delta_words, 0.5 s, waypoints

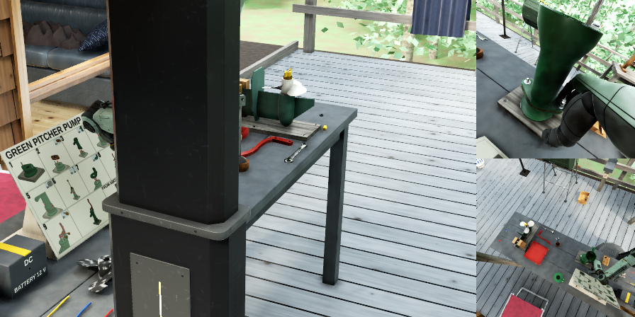R -216 887 1925, 6 97 23, 96 0 -27, 46, tips 19 11 147, 19 101 148, 8 52 89, -13 48 80. Base. Camera 1761, 0 38 92, 100 -1 0

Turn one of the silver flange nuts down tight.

R left 6 up 1 near 15 tipaway 0 close 1t500500500i500500500m500500500r500500500 B500500500
